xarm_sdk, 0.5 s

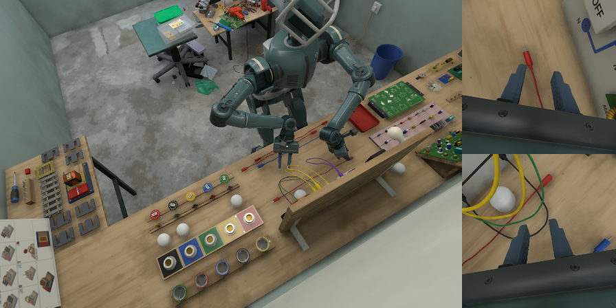R 449 -305 105, 54 -35 -77, -56 -83 -2, 30. L 541 -5 88, 34 52 -78, 87 -49 5, 38. Base. Camera 803 -690 1145, -45 17 -88, 47 88 -8
right.set_servo_cartesian([448.7, -304.8, 105.5, -178.8, -39.9, -34.8])
right.set_gripper_position(231)
left.set_servo_cartesian([541.3, -4.9, 87.9, 176.3, -38.1, 63.2])
left.set_gripper_position(293)
base.move(0.0, 0.0, 0.0)

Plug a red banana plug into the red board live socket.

right.set_servo_cartesian([454.7, -306.4, 84.1, -179.9, -39.9, -36.2])
left.set_servo_cartesian([535.9, 4.5, 78.2, 180.2, -40.1, 65.2])
